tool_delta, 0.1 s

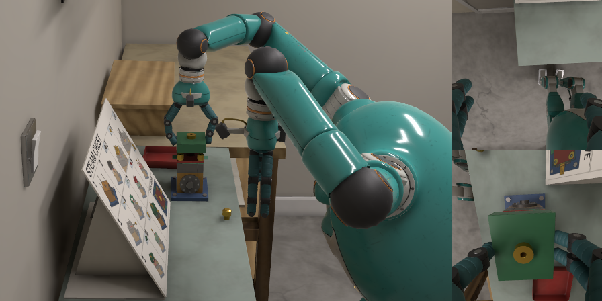R -62 648 1732, 0 100 0, -100 0 -7, 66, tips 0 -45 146, 12 38 147, -12 38 147. L 84 572 1262, 0 100 1, 4 -1 100, 126, tips 0 75 145, 12 -74 147, -12 -74 147. Camera 792, 2 36 93, 100 -4 0

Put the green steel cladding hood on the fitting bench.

R505499482500500500485t500513499i500488498m500489498 L500500500
